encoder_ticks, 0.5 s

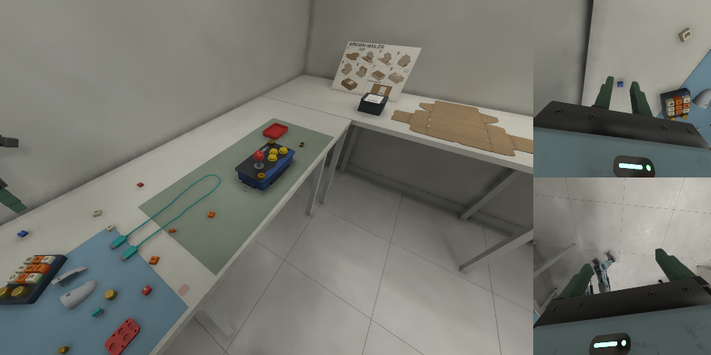R joints 121 98 -65 119 103 -111 41, 328 -498 210, 1 0 -100, -30 -95 -1, 110. L joints 110 67 -70 57 81 -96 -41, 520 636 84, 0 0 -100, -50 -86 0, 30. Torso joints 356. Base. Head 0 43. Camera 214 0 460, 73 0 -68, 0 -100 0
3425,3158,1305,3399,3217,779,2516,110,3296,2814,1248,2701,2972,956,1578,30,356,0,0,2048,2047,2538

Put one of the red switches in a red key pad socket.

3425,3158,1305,3398,3216,780,2515,110,3209,2862,1257,2750,2992,1022,1841,30,356,0,0,2048,2047,2537
